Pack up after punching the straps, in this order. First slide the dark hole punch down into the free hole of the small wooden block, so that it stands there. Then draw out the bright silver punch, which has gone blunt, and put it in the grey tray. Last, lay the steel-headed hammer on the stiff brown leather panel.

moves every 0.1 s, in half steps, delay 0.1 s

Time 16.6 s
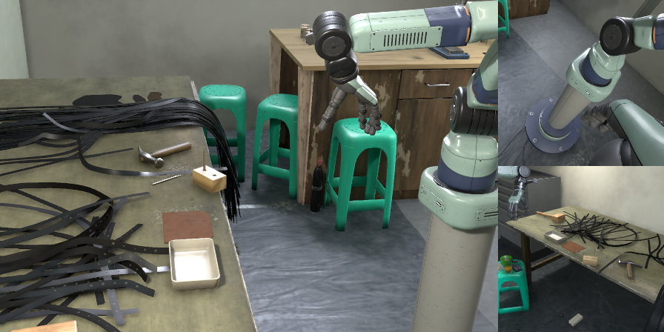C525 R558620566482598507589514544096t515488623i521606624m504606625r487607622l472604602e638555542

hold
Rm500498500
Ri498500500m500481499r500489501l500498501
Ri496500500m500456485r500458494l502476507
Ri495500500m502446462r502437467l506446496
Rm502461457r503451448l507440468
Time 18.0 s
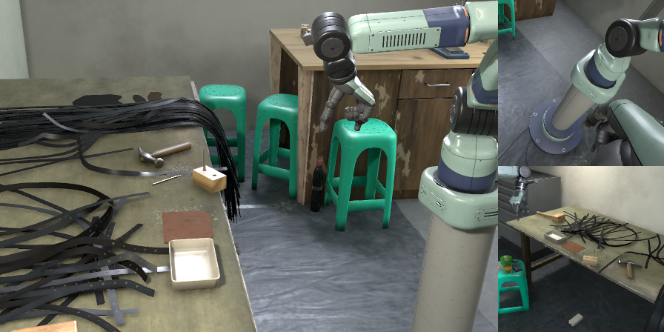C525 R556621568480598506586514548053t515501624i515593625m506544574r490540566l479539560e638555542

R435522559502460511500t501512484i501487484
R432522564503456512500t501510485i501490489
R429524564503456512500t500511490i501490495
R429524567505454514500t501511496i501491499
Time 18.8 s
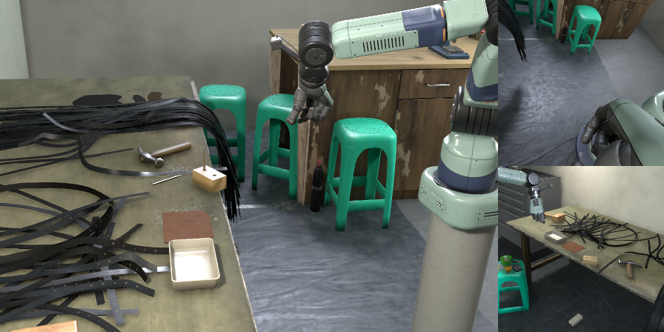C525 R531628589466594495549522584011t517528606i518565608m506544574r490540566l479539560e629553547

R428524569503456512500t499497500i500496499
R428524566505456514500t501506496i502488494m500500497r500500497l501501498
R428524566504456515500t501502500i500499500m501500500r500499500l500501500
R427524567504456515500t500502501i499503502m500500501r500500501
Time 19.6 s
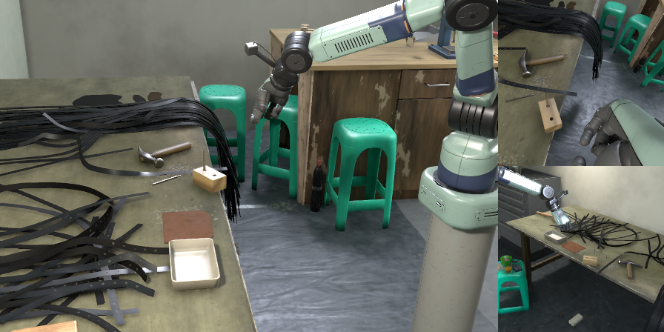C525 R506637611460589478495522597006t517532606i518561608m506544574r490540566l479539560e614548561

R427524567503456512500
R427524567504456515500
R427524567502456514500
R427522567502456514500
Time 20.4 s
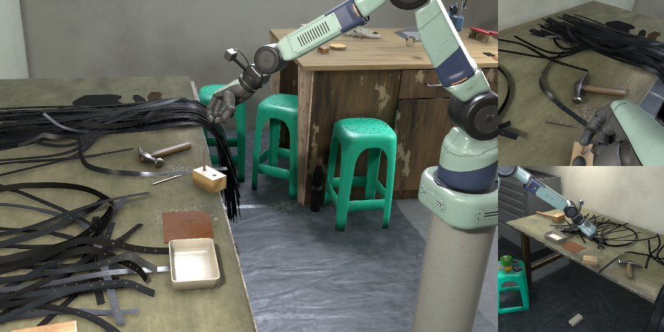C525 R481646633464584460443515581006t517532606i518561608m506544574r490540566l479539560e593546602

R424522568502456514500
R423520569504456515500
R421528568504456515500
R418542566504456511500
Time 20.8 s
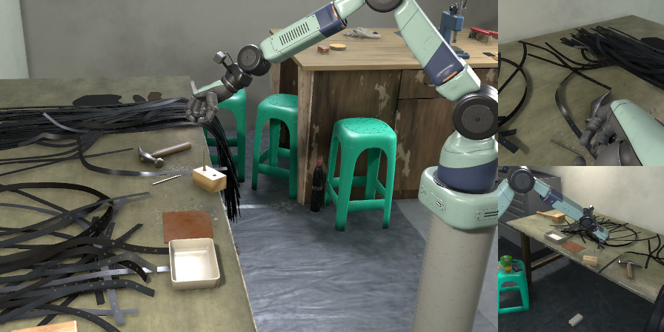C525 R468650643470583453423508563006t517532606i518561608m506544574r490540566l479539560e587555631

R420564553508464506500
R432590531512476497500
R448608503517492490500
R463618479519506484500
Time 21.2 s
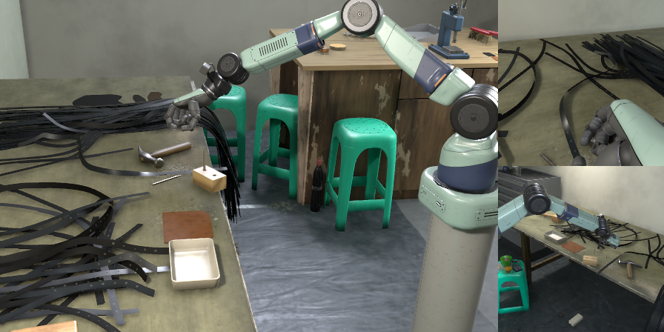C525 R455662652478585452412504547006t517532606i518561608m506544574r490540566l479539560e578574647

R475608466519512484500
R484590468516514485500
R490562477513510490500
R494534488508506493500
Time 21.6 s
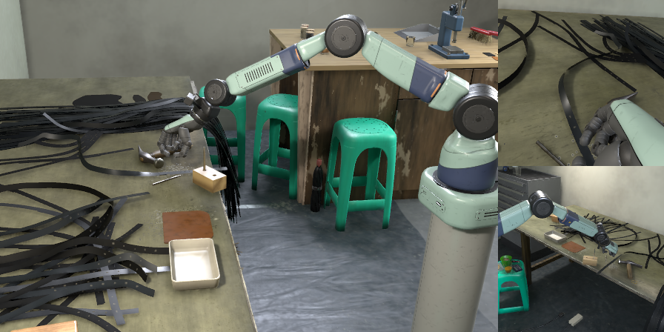C525 R452678648483591462415506552006t517532606i518561608m506544574r490540566l479539560e566585636

R496514495
hold
hold
hold
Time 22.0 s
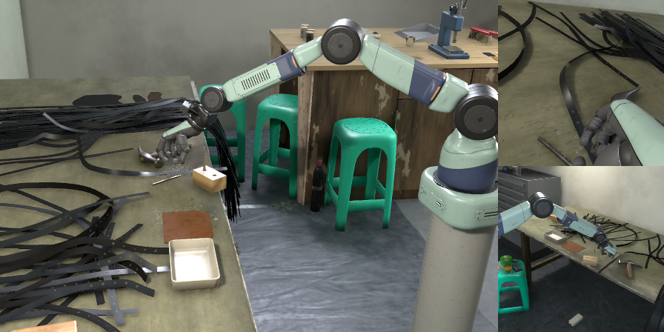C525 R451683646485593465416507554006t517532606i518561608m506544574r490540566l479539560e564587631

R498518496
R496534492
R496544489
R498538493
R500532497
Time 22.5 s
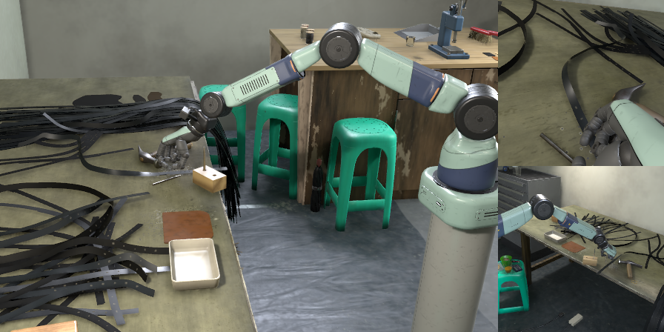C525 R450687645485593465416507554006t517532606i518561608m506544574r490540566l479539560e562590630

R500528500
R500526500
R500526500
hold
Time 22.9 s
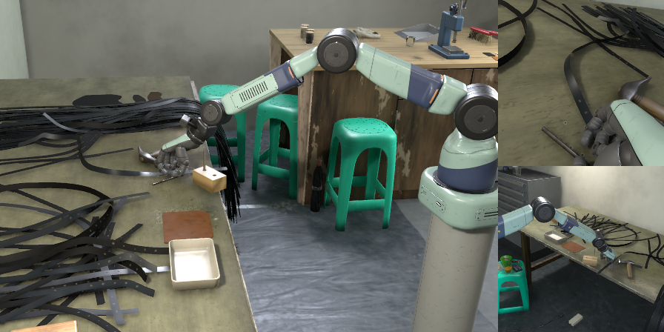C525 R450693645485593465416507554006t517532606i518561608m506544574r490540566l479539560e561593631

hold
R500504500
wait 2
Rt500505500i500496501
hold
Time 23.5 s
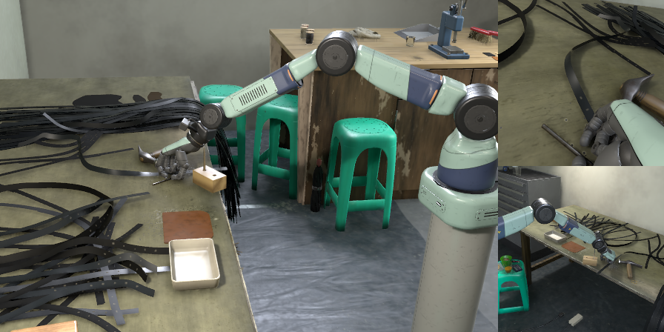C525 R450694645485593465416507554005t517532606i518561607m506544574r490540566l479539560e561595631

Ri500495500
Rt500502500i500495500
Ri500495500
Rt500496500i500496500
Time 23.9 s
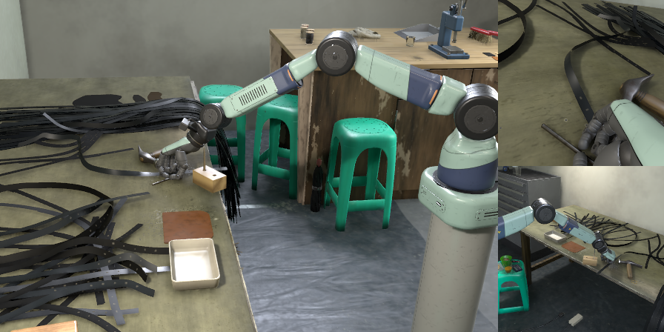C525 R450694645485593465416507554000t517537606i519555608m506544574r490540566l479539560e561595631

Rt500499499i500499499r500500499
Rt501503498i501498498m500500497r500500497l500500498
R500500500
R500496500t500504499i500497499m500500497r500500497l501500497
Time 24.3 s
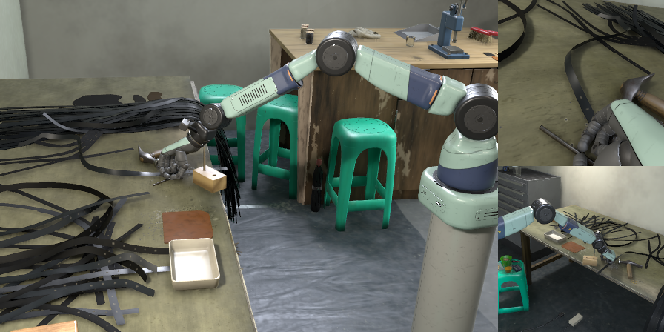C525 R450695645485593465416507554000t518536606i519553607m506544573r490540565l479539559e561595631

R500490500t500503499m500500497r500500497
R500484500t500502499i500498499m500500497r500500497l501500498
R500476500t500501499m500500497l500500498
R500470500r500501498l500501498
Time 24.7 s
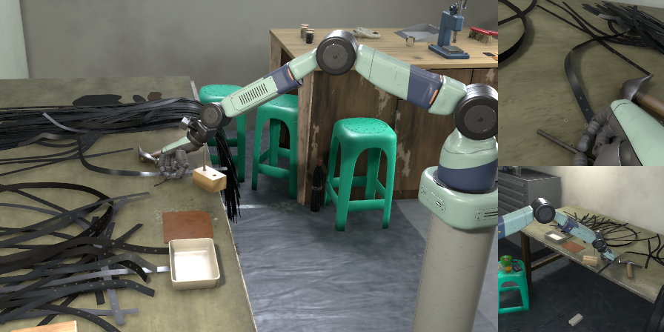C525 R450694645485593465416507554000t517537606i519553607m506544569r490540561l479540556e561594631

R500464500
R500464500
R500468500
hold
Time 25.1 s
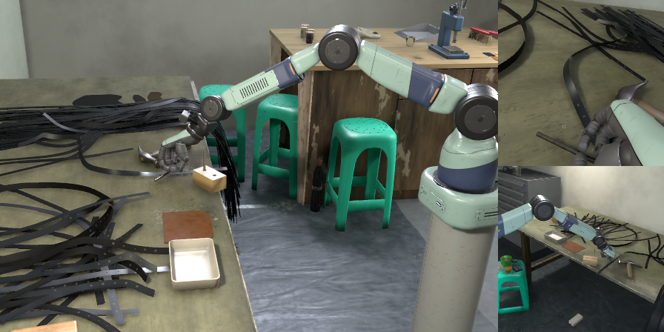C525 R450688645485593465416507554000t517536606i519553607m506544567r491541560l479541554e562590630

R500492500
hold
hold
hold
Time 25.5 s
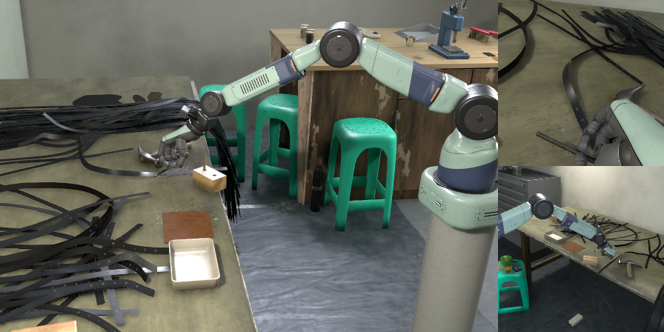C525 R450686645485593465416507554000t517536606i519553607m506544567r491541560l479541554e563589630

R498488499507496500500
R500476497516490499500
R499460494528482499500
R502452494534478498500
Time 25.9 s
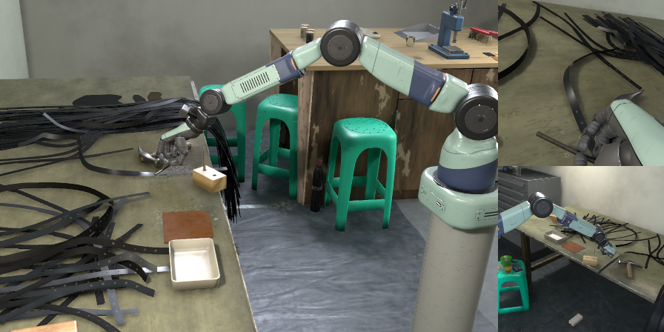C525 R450683645486594470415504552000t517536606i519553607m506544567r491541560l479541554e563588629

R503448492538476496500
R503444492540476497500
R503444492540476497500
R503444492540476497500
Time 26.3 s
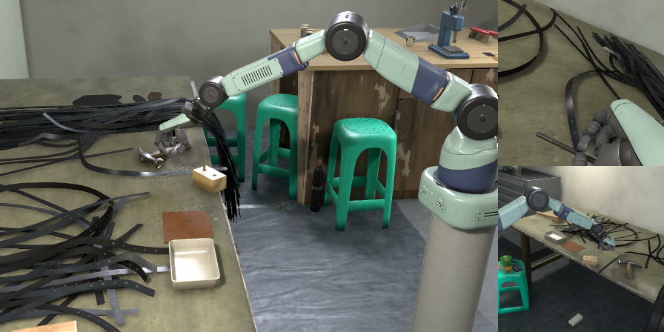C525 R451674644491599490408495539000t517536606i519553607m506544567r491541560l479541554e564582621

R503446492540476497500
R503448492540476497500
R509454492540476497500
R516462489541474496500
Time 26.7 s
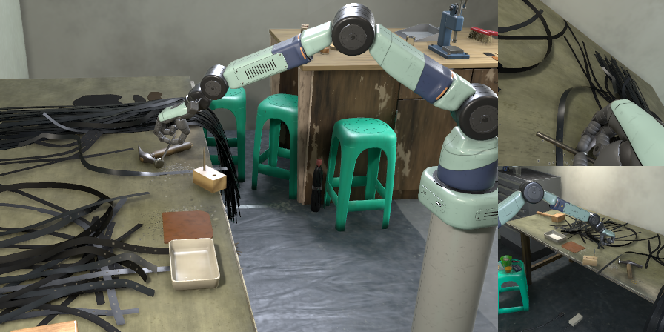C525 R451666644492599510404489525000t517536606i519553607m506544567r491541560l479541554e566576613

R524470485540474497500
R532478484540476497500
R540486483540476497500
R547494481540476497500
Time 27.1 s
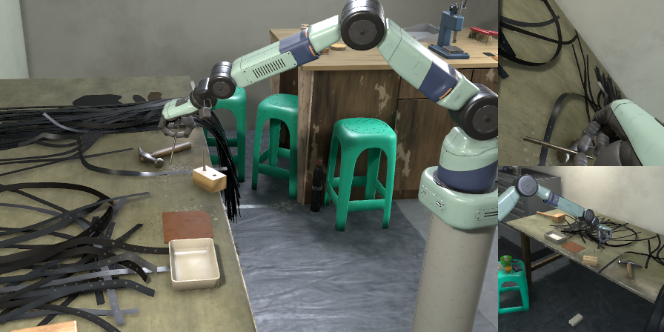C525 R456659643490593535401487505000t517537606i519552607m506544567r491541560l479541554e570570605

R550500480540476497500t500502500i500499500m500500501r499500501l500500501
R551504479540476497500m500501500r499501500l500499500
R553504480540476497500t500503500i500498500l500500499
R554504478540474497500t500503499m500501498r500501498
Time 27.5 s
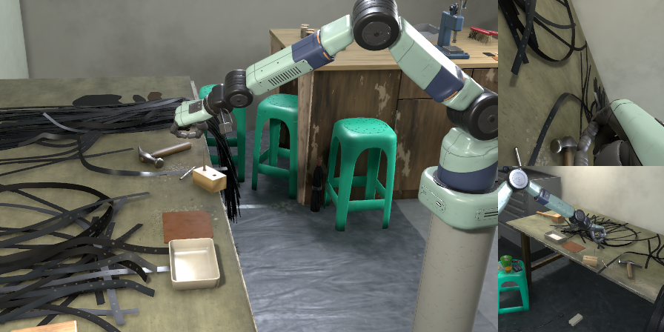C525 R464659640484583554401489488000t517538606i519551607m506544567r490541560l478540554e574566591

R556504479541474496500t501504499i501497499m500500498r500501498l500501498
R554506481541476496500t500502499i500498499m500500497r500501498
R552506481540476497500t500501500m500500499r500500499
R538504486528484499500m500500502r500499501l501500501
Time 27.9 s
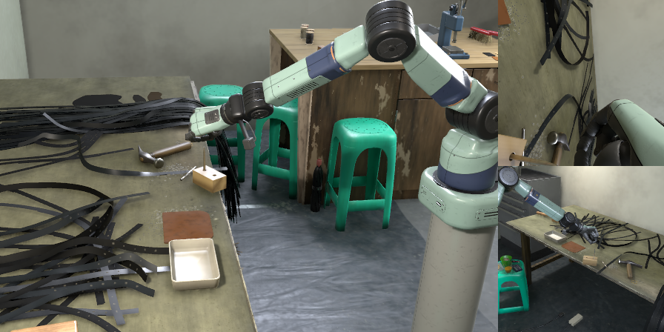C525 R473659637476568569404496471000t517539606i519551607m506544565r490542558l478541552e579568573

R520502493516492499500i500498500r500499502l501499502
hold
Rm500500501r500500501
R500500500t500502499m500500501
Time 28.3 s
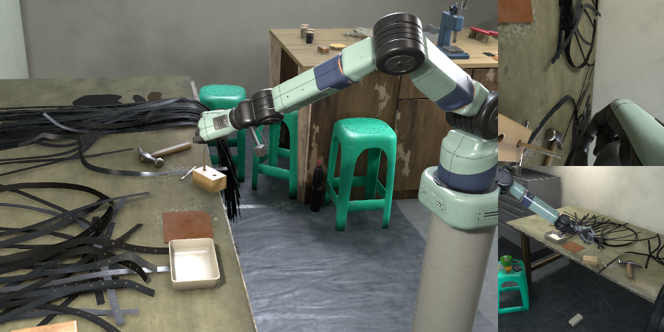C525 R477659636472561574406499465000t517539606i519551608m507544567r490541560l479540554e581573563

R498498503494502501500t500501499i500499499m500500502r500500501l500500501
R494498511484506501500t500498500i499504500m500499503r500500502l500500502
R493496520473510500500t500494500i499509500m500500505r500500503l500500503
R490494527463512499500i499510500m500500505r500501503l500500503
R487490530457514500500t500496500m500499503r500500502
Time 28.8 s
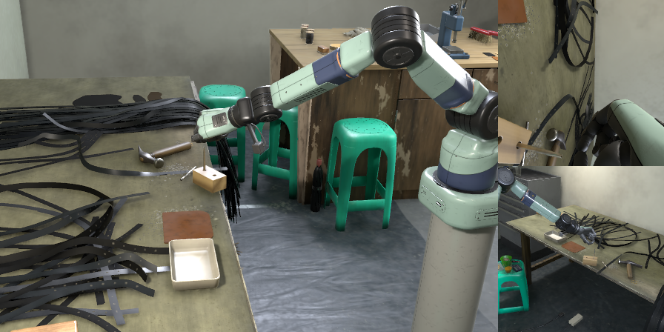C525 R476659637474567570405497468000t517537606i519555608m507543570r490541562l478540556e581569569

R486490532454514501500m500500502r500500502
R489490532453516499500l500500501
R487490533453516499500r500499501
R487488533454516501500r500499501
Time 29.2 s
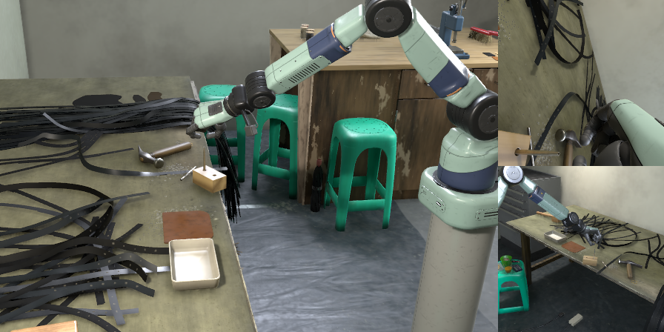C525 R475659642480583552403490479005t517533606i518562608m507543574r490542565l478540558e581558595

R487490533454516501500l501499501
R487490533453516499500
R487492533453516499500
R486494535453514499500
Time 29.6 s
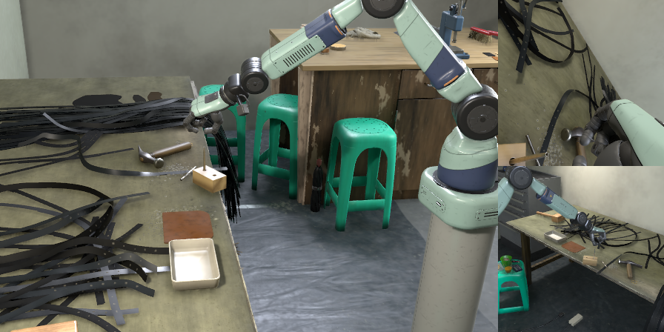C525 R472658647485594530401486492005t517533606i518562608m507544574r490541566l479539560e583556621

R487494533453514502500
R489496534453516502500
R489494534454516501500
R489496534453516499500
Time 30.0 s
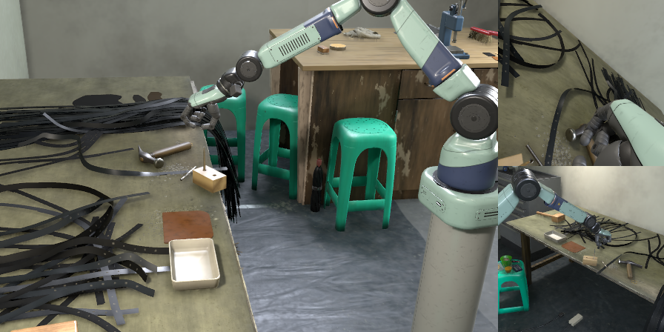C525 R470657652486599504401486505005t517533606i518562608m507544574r490541566l479539560e587561643

R488496536453516499500
R489498534453516499500
R489498534454516501500
R487510533454514501500
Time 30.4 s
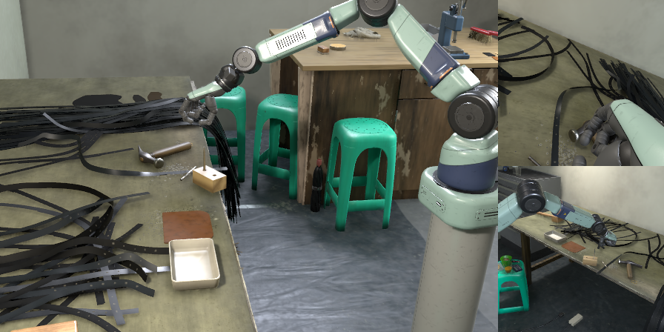C525 R468656657486596478402490518005t517533606i518562608m507544574r490541566l479539560e589569658

R486526529454512501500
R482560517464506501500
R482594497483496502500
R481620478505488504500
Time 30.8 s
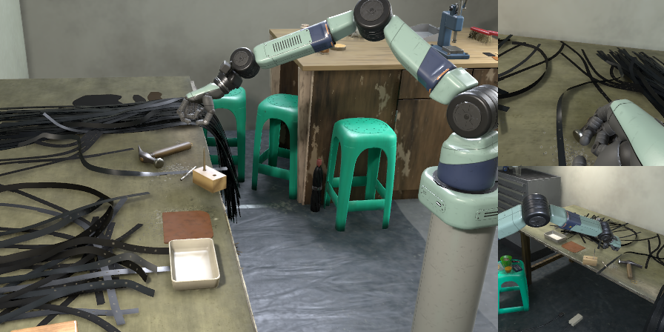C525 R466660661483588455404496527005t517533606i518562608m507544574r490541566l479539560e589581668

R483628467518482503500
R487614465523482502500
R490594470522484501500
R493560480516490502500
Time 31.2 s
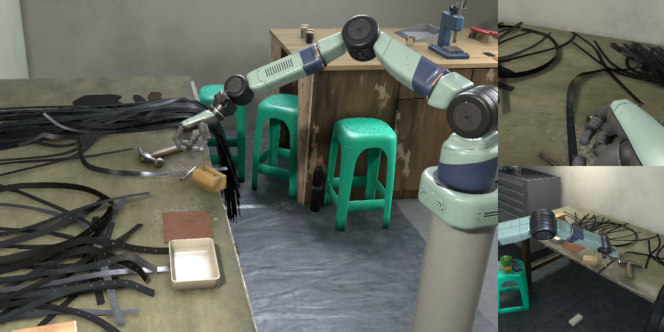C525 R463681656486590458402493518005t517533606i518562608m507544574r490541566l479539560e583595670

R497532490
R500510497
hold
hold
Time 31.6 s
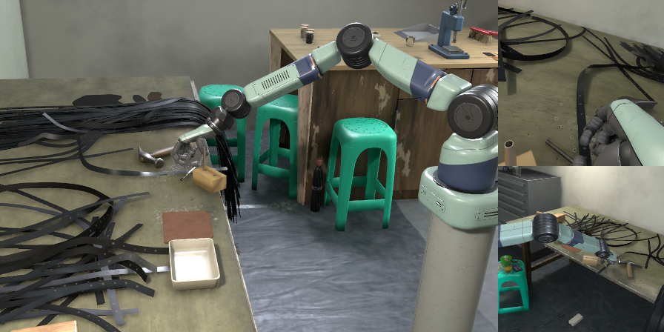C525 R462688654487592464401491513005t517533606i518562608m507544574r490541566l479539560e580599669

R500514500
R500528500
R500536500
R500528500
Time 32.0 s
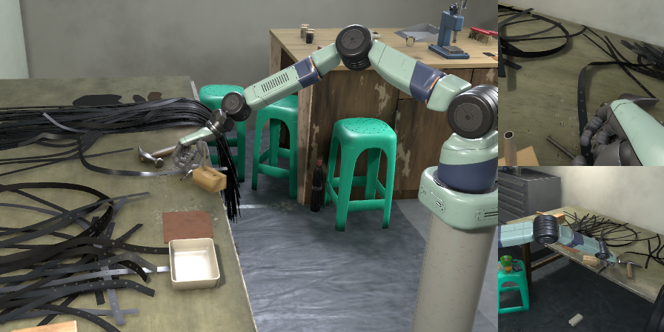C525 R462691654487592464401491513005t517533606i518562608m507544574r490541566l479539560e580600669

R500518500
hold
hold
hold
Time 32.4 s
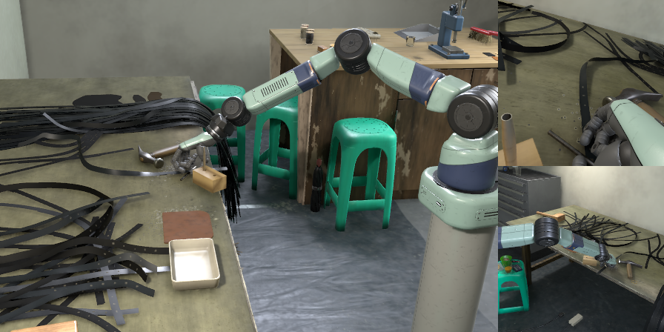C525 R462694654487592464401491514005t517533606i518562608m507544574r490541566l479539560e580603669

Rt500504500i500495500
R500502500
Ri500495500
Rt500502501i501495500
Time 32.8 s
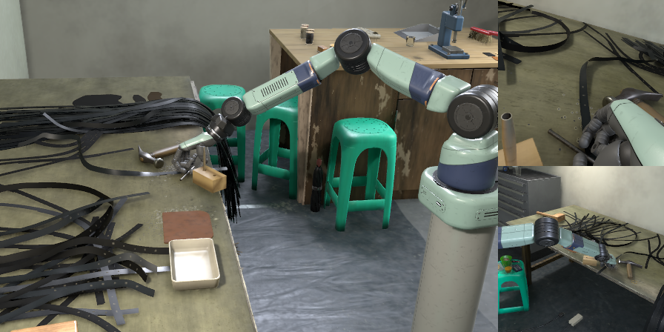C525 R462694654487592464401491514000t517536606i518558608m507544574r490541566l479539560e580603669

Ri501495500
Rt500497501i501495500
Rt500499499i500499499
Rt500502498i500498498m500500497r500500497l500500498
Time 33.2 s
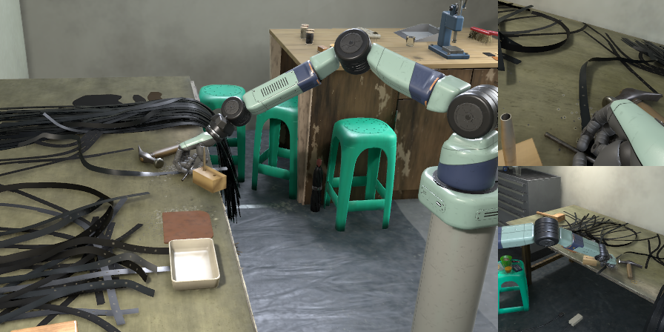C525 R462694654487592464401491514000t518536607i519553609m507544574r490541566l479539560e580603669

Ri500499498
R500496500t500504499i500497499m500500497r500500497l501500497
R500490500m500500497r500500497
R500484500m500500497l501501498
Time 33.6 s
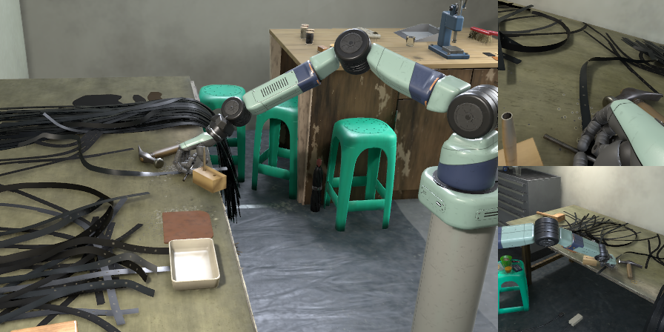C525 R462694654487592464401491514000t517537606i519553608m507544571r490540562l479539557e580603669

R500478500t501502499i501498499m500500497r500501498l500501498
R500470500i500498499
R500466500
R500462500
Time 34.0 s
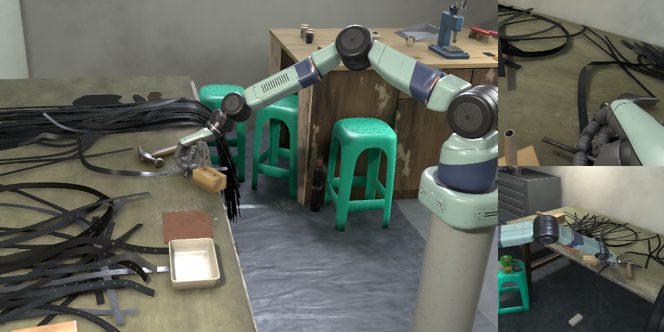C525 R462690654487592464401491514000t518537606i519553608m507544568r490541560l479540555e580600669

R500468500
hold
hold
hold
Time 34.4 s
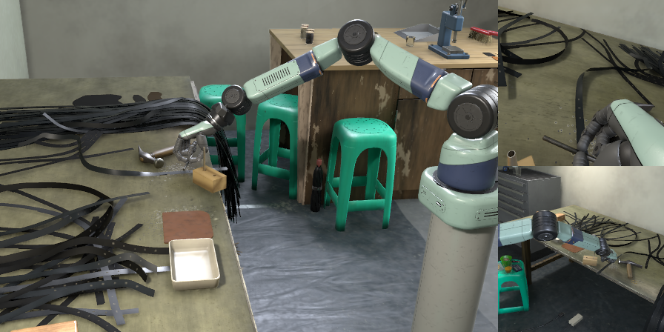C525 R462685654487592464401491514000t518537606i519553608m507544567r490541560l479540555e581597668

hold
R500486497509496502500
R501470496518492503500
R502452494529488504500
R502442494537486508500
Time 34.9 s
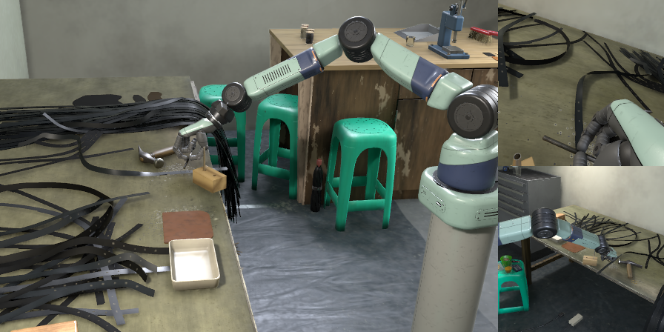C525 R462683654487594469401489510000t518537606i519553608m507544567r490541560l479540555e581594667

R502434491541484509500
R502432491544484508500
R503432490542484507500
R503434490544484508500
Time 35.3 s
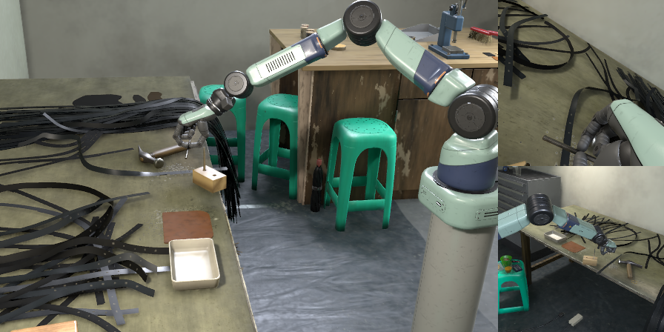C525 R463672653484598492401483498000t518537606i519553608m507544567r490541560l479540555e582581660

R504436491542484507500
R506440489544484508500
R512446484544486508500
R517456478544484508500
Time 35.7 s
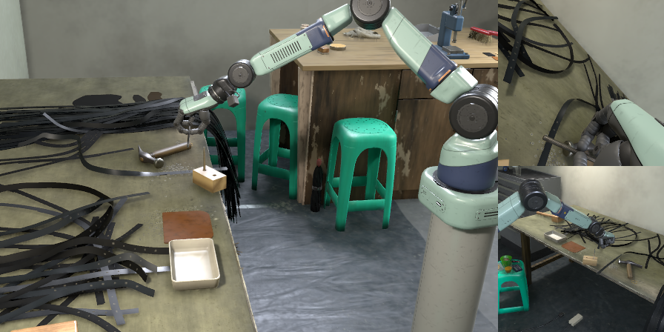C525 R463661653478596516403481483000t518537606i519553608m507544567r490541560l479540555e583569649

R526466469542484507500
R532478464542484507500
R538488456542484507500
R543496453544484508500
